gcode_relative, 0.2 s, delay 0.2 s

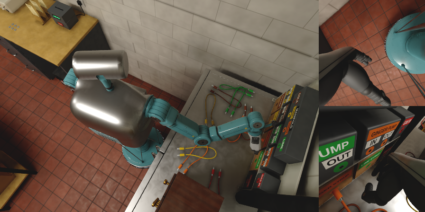R 120 -779 1182, 26 -27 -93, -95 -23 -20, 12, tips 18 28 106, 18 66 107, 6 43 75. L 93 230 657, -75 -4 -66, -65 -16 75, 96, tips 15 12 123, 21 -106 124, 4 -106 125. Base. Camera -269 -405 2282, 34 19 -92, 38 -92 -5

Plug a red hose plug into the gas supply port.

T1 G91 G1 X-21.5 Y5.1 Z6.1 A2.3 B1.7 C7.4 S12.3
